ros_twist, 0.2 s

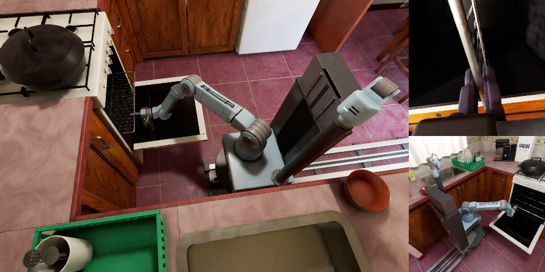R 702 -348 487, 100 -2 0, 0 0 -100, 8. Camera 394 437 1626, -9 -45 -89, -99 15 2

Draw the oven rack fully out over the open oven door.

twist: {linear: {x: -0.232, y: 0.001, z: -0.005}, angular: {x: 0.00, y: 0.00, z: 0.00}}
gripper: {position: 0.000}
